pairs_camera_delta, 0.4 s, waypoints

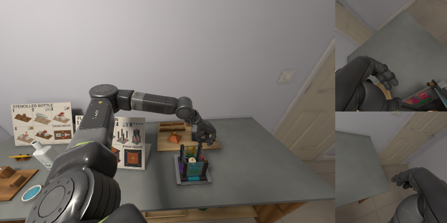R 379 21 149, 3 84 55, 70 -41 59, 96, tips 15 -12 123, 21 106 124, 4 106 125, -13 107 122, -28 104 102. L 179 150 541, 4 84 54, -100 7 -3, 20, tips 15 -29 125, 24 -64 126, 6 -64 125, -10 -40 66, -22 -39 60. Base. Head 44 31. Camera 630, -2 -84 -54

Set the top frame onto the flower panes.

R: position x=+0 y=+0 z=+1 rotation rx=-0.3 ry=+0.0 rz=+0.1 thumb thumb_x=+0 thumb_y=+0 thumb_z=+0 | L: position x=+9 y=-27 z=+20 rotation rx=+0.5 ry=-0.5 rz=+0.8 grip=-1 thumb thumb_x=+0 thumb_y=+0 thumb_z=+0 index index_x=+0 index_y=+0 index_z=+0 middle middle_x=+0 middle_y=+1 middle_z=+0 ring ring_x=+0 ring_y=+0 ring_z=+0 little little_x=+0 little_y=+0 little_z=+0 | base forward=+0 left=+0 turn_left=+0.0
